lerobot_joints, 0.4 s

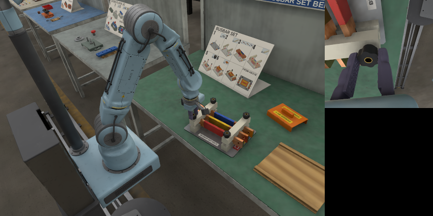R joints 20 24 10 134 -18 27 -107, 410 -74 108, 0 0 -100, -99 -17 0, 29. Torso joints 565. Camera -119 -666 824, 42 65 -63, 78 -62 -12
{"j1.pos": 20.4, "j2.pos": 23.7, "j3.pos": 10.4, "j4.pos": 133.6, "j5.pos": -18.0, "j6.pos": 27.1, "j7.pos": -107.1, "grip.pos": 40, "t1.pos": 564.7}

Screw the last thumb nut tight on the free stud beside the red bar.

{"j1.pos": 7.1, "j2.pos": 23.7, "j3.pos": -3.4, "j4.pos": 133.4, "j5.pos": -3.2, "j6.pos": 26.6, "j7.pos": -65.5, "grip.pos": 0, "t1.pos": 564.4}
